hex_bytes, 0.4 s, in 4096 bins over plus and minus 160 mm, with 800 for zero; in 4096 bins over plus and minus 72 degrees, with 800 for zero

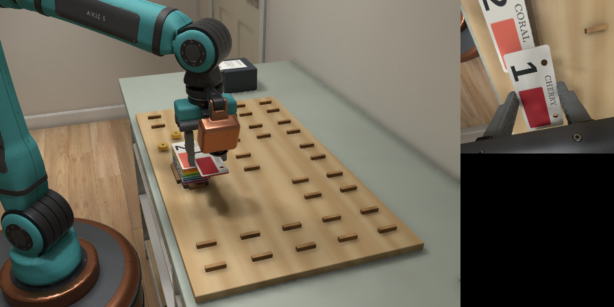R -48 460 809, 0 100 0, 95 0 31, 54. Camera 565, 0 49 87, 100 0 0

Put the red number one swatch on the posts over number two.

B0F76281180080080099A
